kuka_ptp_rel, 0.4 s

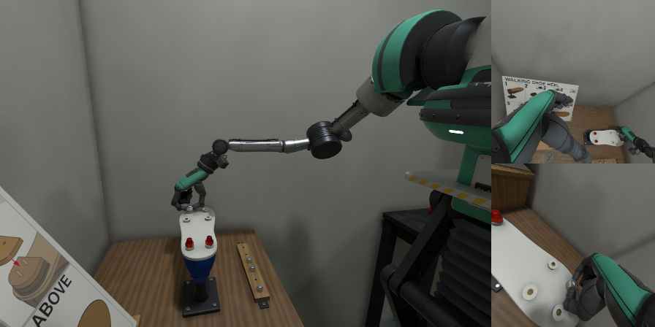R joints 16 42 -6 74 52 -54 -16, 522 -443 170, -1 0 -100, 99 12 -1, 6, tips 17 31 107, 18 61 108, 7 43 74, -9 40 66, -22 39 59. L joints 71 18 -25 100 57 -105 85, 499 30 646, -4 -73 -68, -93 -23 29, 96, tips 15 12 123, 21 -106 124, 4 -106 125, -13 -107 122, -28 -104 102. Torso joints 429. Base. Camera 514 262 494, -23 -94 -24, -97 23 2

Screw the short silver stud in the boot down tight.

R: PTP_REL {A1 -1.20, A2 -0.62, A3 0.47, A4 2.09, A5 -5.48, A6 0.21, A7 8.15}
R: GRIP(0.0)
R: SET_thumb({thumb_x 1.0, thumb_y 3.2, thumb_z -2.8})
R: SET_index({index_x 1.2, index_y -3.3, index_z -2.8})
R: SET_middle({middle_x 0.0, middle_y -0.1, middle_z -3.2})
R: SET_ring({ring_x 0.0, ring_y 0.0, ring_z -3.1})
R: SET_little({little_x 0.9, little_y -0.1, little_z -2.3})
